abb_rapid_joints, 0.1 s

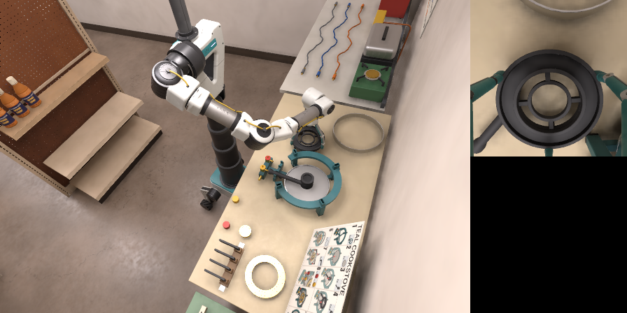R joints 59 -4 -90 64 -120 79 -36, 423 199 43, 0 0 -100, 30 -95 1, 163, tips 0 -87 199, 76 45 200, -76 45 200. Torso joints 525. Base. Camera 725 -667 1222, -41 41 -82, 83 54 -14
MoveAbsJ [58.9,-4.4,-90.0,64.4,-119.8,79.3,-35.6], vmax, fine, tool0;
g_MoveTo 162.9;
Set_thumb [0.0,-86.9,199.4];
Set_index [76.1,44.7,199.6];
Set_middle [-76.2,44.6,199.6];
Set_torso [525.0];
Set_base [0.0,0.0,0.0];

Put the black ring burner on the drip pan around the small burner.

MoveAbsJ [61.4,-3.2,-88.0,69.5,-118.4,83.4,-33.4], vmax, fine, tool0;
g_MoveTo 147.9;
Set_thumb [0.0,-51.1,204.1];
Set_index [28.2,17.4,203.3];
Set_middle [-28.9,15.8,203.3];
Set_base [0.2,-0.1,0.0];
